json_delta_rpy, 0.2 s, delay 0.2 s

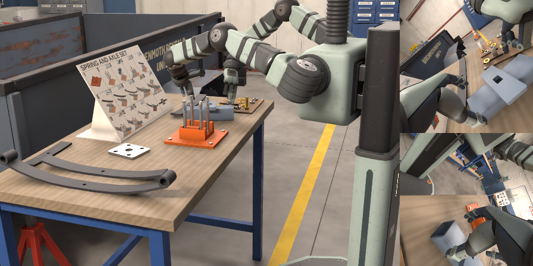R 496 -98 878, 14 16 -98, -60 80 5, 71, tips 13 -3 104, 20 81 105, 5 81 105, -8 34 56. L 613 -10 878, -14 -16 -98, -60 80 -5, 72, tips 13 3 104, 20 -82 106, 5 -82 105, -8 -34 56. Base. Camera -464 1417 1388, 56 -76 -34, -81 -58 -3

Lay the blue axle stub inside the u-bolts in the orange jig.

{"right": {"position": {"x": -0.4, "y": 1.2, "z": -18.0}}, "left": {"position": {"x": 0.5, "y": 0.4, "z": -16.9}}}
